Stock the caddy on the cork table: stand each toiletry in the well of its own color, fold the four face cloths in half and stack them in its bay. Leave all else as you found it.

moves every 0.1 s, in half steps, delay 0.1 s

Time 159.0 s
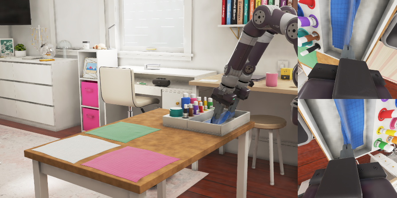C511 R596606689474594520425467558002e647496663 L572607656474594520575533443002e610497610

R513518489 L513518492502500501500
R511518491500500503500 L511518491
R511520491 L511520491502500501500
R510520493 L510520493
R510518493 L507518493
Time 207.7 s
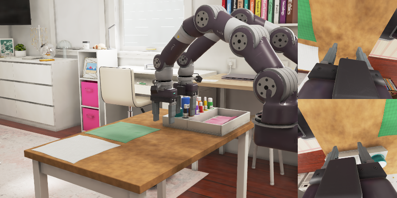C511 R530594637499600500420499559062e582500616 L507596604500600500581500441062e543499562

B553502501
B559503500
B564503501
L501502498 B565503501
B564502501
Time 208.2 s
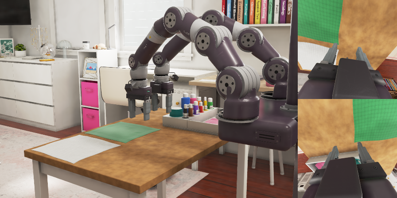C511 R507595653499600500419499559062e562500629 L483596620501600500581500441062e523499575

B560502501
B555502501
B548502501
B540502500
B530502500
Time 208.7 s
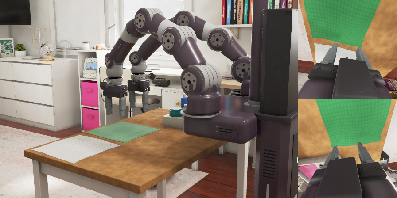C511 R482595669500600500419500559062e537499646 L459597636501600500581499441062e498499592

B520501500
hold
hold
hold
hold
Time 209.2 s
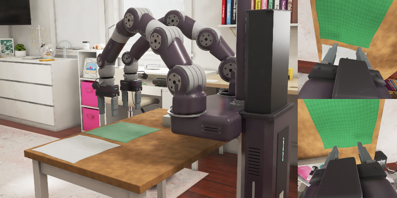C511 R476594673499600500419499559062e531497650 L453596639501600500581500441062e492496596

hold
hold
hold
hold
R506504499 L506504499
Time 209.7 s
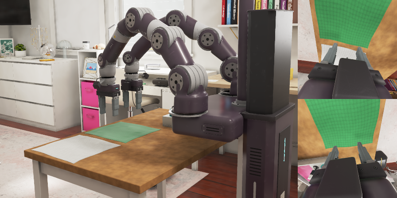C511 R476595673500600500419500559062e531497650 L453596639501600500581500441062e492497596

R504510501 L504508501
R506516502 L503516502
R506522502 L502522504
R508530503500502500500 L502530504
R507536505 L503536507502502501500
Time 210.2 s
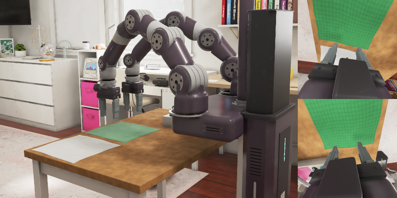C511 R477598673500600500419500559062e530498651 L453600640501600500581499441062e491498597

R508542506 L504544508
R507544505 L504546508499502502500
R508542503500502500500 L504542505499502502500
R507536505 L503536507
R505530503 L504530505
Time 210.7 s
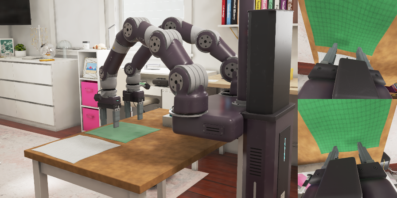C511 R478609675500600500420500560062e527505654 L453612642500600500580500440062e489506601

R504528501 L503528502
R506526499 L503524500
R506526499 L503524500
R504520501 L504522501
R503516500 L504516501
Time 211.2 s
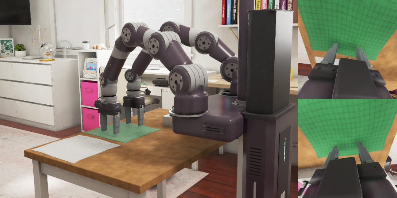C511 R478616675500600500420500560062e525509655 L453618643500600500580500440062e487511603

R503512500 L504510498
R503508500 L504508498
R503506500 L503508500
R503506500 L503508500
R503506500 L503506500
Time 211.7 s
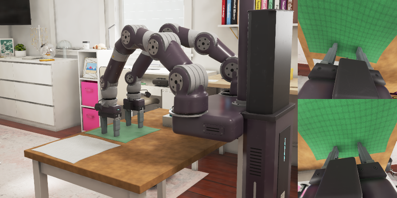C511 R478618675500600500420500560062e524511655 L454620642500600500580500440062e487512604

R504506501 L503504500
hold
hold
R504504501500500500492 L503504500500500500492
hold
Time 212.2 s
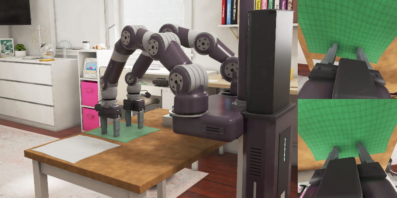C511 R478618675500600500420499560057e524511655 L454621642500600500580500440055e487512604

hold
hold
R504504498498500499494 L503504500502500501494
hold
R506504499500500500500
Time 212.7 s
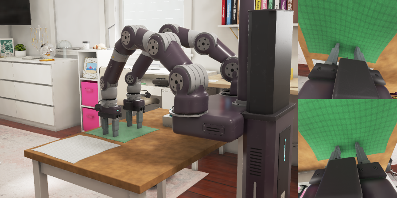C511 R478618675500600500420500560049e524511655 L454621642500600500580500440048e487512604

hold
R506504499500500500494 L502504501499500502494
hold
R503504500
hold
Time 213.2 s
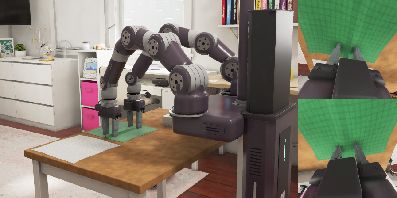C511 R478618675500600500420499560043e524511655 L454621642500600499580499440043e487513604

R503504500500500500493 L502504501502500501494
hold
hold
hold
R504504501498500499494 L503504500500500500493
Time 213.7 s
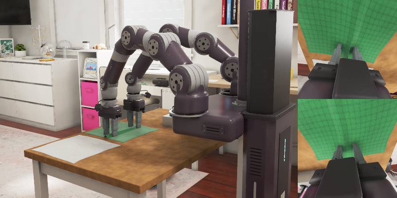C511 R478618675500600500420499560036e524511655 L454621642500600500580500440037e487513604

hold
hold
hold
R504504498500500500494 L503504500502500501494
hold
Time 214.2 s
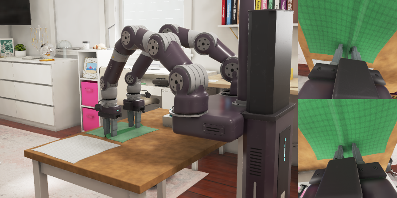C511 R478618675500600500420500560025e524511655 L454621642500600500580500440025e487512604

hold
hold
R506504499500500500494 L503504500500500500493
hold
hold
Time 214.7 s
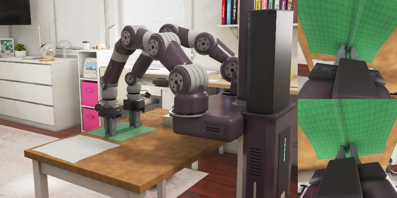C511 R478618675500600500420500560019e524511655 L454621642500600500580500440018e487512604

hold
R504504501500500500493 L502504501500500500494
hold
hold
hold
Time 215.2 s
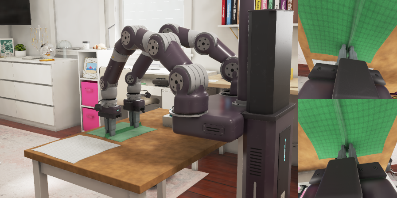C511 R478618675500600500420500560013e524511655 L454621642501600500580499440013e487513604

R503504500500500500494 L503504500502500501494
R503504500500500500494 L503504500502500501494
L503504500499500502495
hold
hold
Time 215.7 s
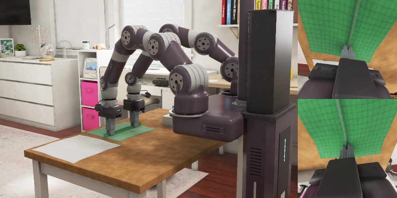C511 R478618675500600500420500560004e524511655 L454621642500600500580500440002e487512604

hold
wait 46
L501500498500500500510
L500498500
L499494502
L498494503500500500514
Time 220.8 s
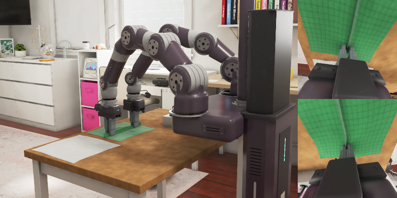C511 R478618675500600500420500560004e524511655 L453620643500600500580500440012e487512604

L495496507
R504504501500500500495 L495500507500500497500
L497500505
L498500503
L499502502
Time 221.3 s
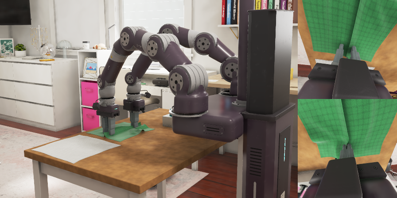C511 R478618675500600500420500560002e524511655 L451619644502600500580498440026e486514604

L502506501
L503508500
L503508500
hold
L503504500
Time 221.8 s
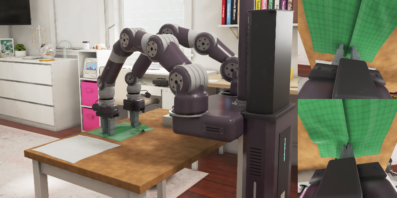C511 R478618675500600500420500560002e524511655 L451621644502600500580498440026e485515605

hold
hold
L504504498499500502493
L507504497
L507504497
L507504497500500500496
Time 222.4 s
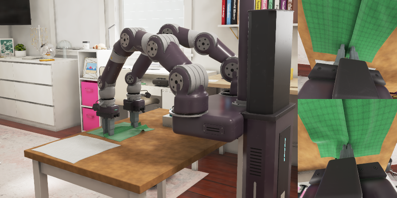C511 R478618675500600500420500560002e524511655 L451621644501600499580499440019e486514605

L508504496
L508504496
hold
L507504497498502499495
L508504496
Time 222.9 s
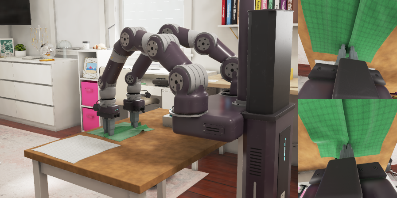C511 R478618675500600500420500560002e524511655 L452621644501600499580499440011e486514605

L508504496
hold
L508504496500500500495
L509504494498500499495
L509504494
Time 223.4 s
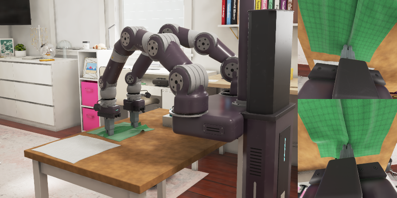C511 R478618675500600500420500560002e524511655 L453621643501600499580499439003e486513604

hold
L508504496500500500500
hold
hold
L504504498502500504500
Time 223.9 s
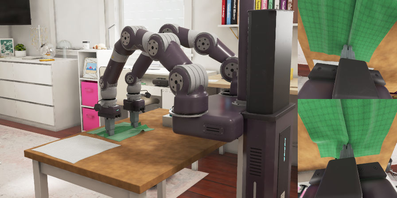C511 R478618675500600500420500560002e524511655 L453621643501600499580499439003e487513604

L504504498506500509500
L504504498507500510500
L504504498507500510500
L504504498505500506500
L504504498502500504506
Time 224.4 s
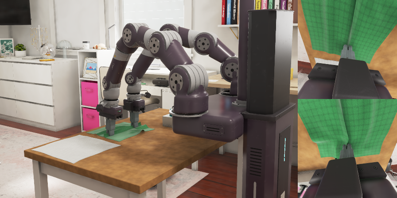C511 R478618675500600500420500560002e524511655 L453620643493600505579509440003e489510603

hold
hold
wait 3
L507506497498500499507
hold
hold
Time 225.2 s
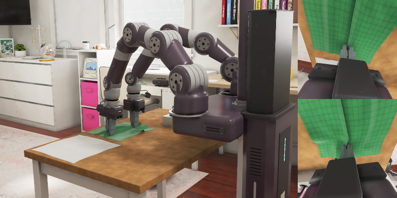C511 R478618675500600500420500560002e524511655 L453620643493600506579509440013e489510603

hold
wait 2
L505506496500500500507
hold
L508506496
hold
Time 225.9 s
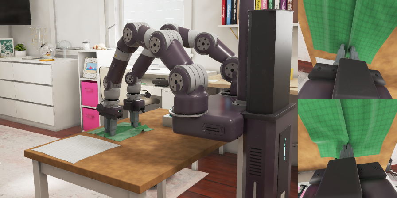C511 R478618675500600500420500560002e524511655 L453620643492600506579510440020e489510603

L505506496498500499507
L505506496
hold
hold
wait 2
L505506496496500495503
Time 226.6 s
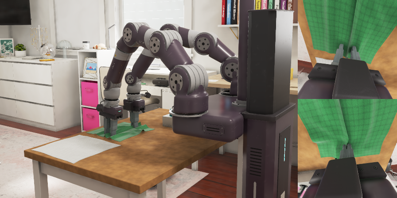C511 R478618675500600500420500560002e524511655 L453620643493600506579509440026e489510603

L504506498493500493500
L504506498493500490500
L505506496493500490500
L505504496493500490500
L505502496491500489500
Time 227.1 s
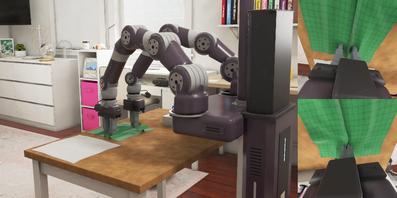C511 R478618675500600500420500560002e524511655 L453621643501600500580499439029e487513604

L504500498491500489500
L504500498491500491500
hold
hold
hold
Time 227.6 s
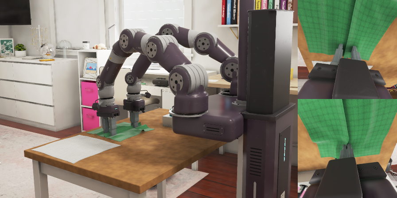C511 R478618675500600500420500560002e524511655 L453620643507600495579492440030e485515605

L504504498498500499494
hold
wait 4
L504504498500500500494
hold
hold
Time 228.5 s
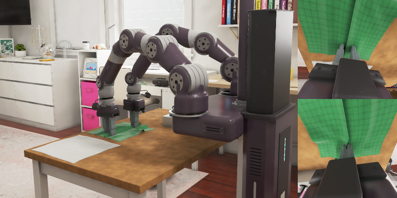C511 R478618675500600500420500560002e524511655 L453620643507600495579491439018e485516605

hold
hold
hold
L506504499500498500492
hold
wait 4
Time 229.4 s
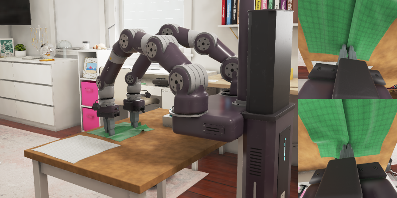C511 R478618675500600500420500560002e524511655 L453620643507600495580492440010e485516605

L504504498498500499495
L504504498498500499495
hold
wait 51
L503504500500500500510
hold
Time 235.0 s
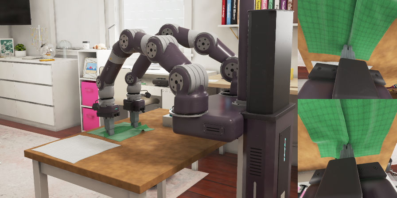C511 R478618675500600500420500560002e524511655 L453620643507600494580491440002e485516605

L503502500502500501500
L502502501503500502524
L502500501504500505500
L502500501504502505500
L502498501504502505500
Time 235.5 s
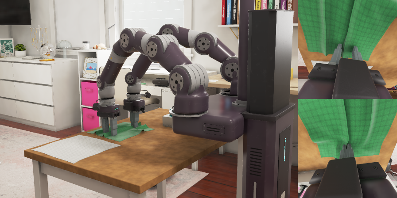C511 R478618675500600500420500560002e524511655 L454620642505600496580494440036e486514605

L503498500504500505500
L502498501504500505500
L502496501504500505500
L499498502
L498500503
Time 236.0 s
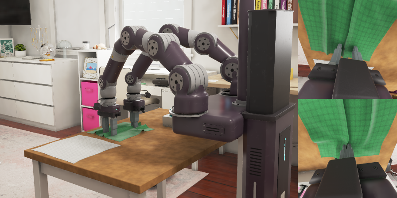C511 R478618675500600500420500560002e524511655 L453620643501600499579499439036e487512604

L495500507
L497502505
L498504503
L499504502
L502506501
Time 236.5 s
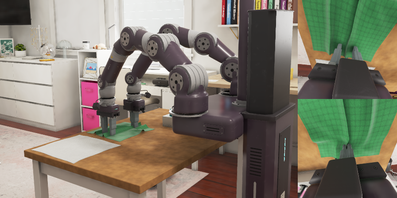C511 R478618675500600500420500560002e524511655 L452620644501600500579499439036e486514605

L503506500
L503506500
L503506500
hold
hold
L503504500500500500492
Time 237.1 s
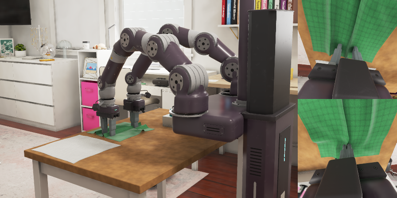C511 R478618675500600500420500560002e524511655 L451621644501600500579499439036e486514605

hold
hold
hold
L503504500500500500494
hold
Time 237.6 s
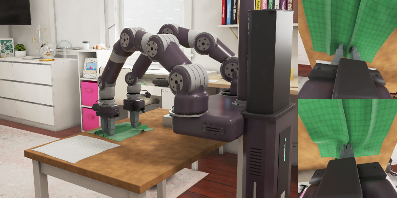C511 R478618675500600500420500560002e524511655 L451621644501600500579499439028e486514605

hold
hold
L504504498500500500494
hold
hold
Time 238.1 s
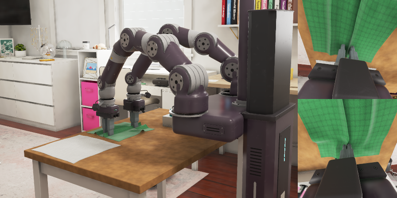C511 R478618675500600500420500560002e524511655 L451621644501600500579499439017e486514605

hold
L504504498500500500494
hold
hold
hold
L504504498500500500494
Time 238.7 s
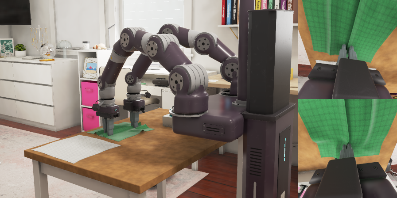C511 R478618675500600500420500560002e524511655 L451621644501600500579499439011e486514605

L504504498500500500494
L503504500
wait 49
L503500500
L503496500
L503492500
L503490500
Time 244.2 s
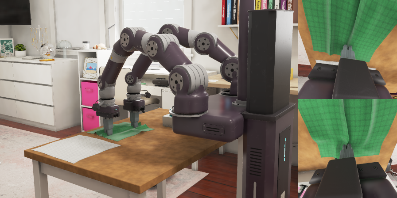C511 R478618675500600500420500560002e524511655 L451620644501600500579499439002e486514604

hold
L503498500500500500520
L500500503
L497500505500500500525
L495502504
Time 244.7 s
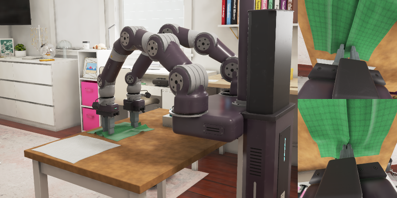C511 R478618675500600500420500560002e524511655 L451619645501600500579499439037e486514604

L495502504
L498502503
L500500503
L502500501
hold
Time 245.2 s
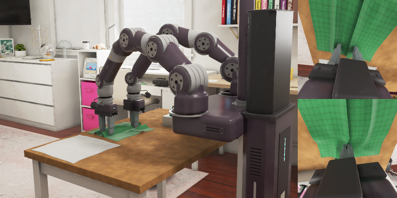C511 R478618675500600500420500560002e524511655 L449619646501600500579499439039e485515605

L503504500
L503508500
L503510500
L503508500
L503508500
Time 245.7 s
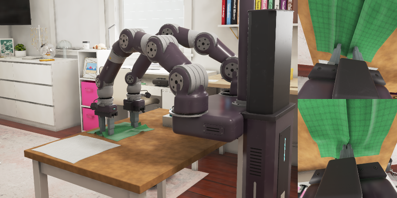C511 R478618675500600500420500560002e524511655 L449620646501600500579499439039e485516605

hold
hold
hold
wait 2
L504504498500500500492
L507504497
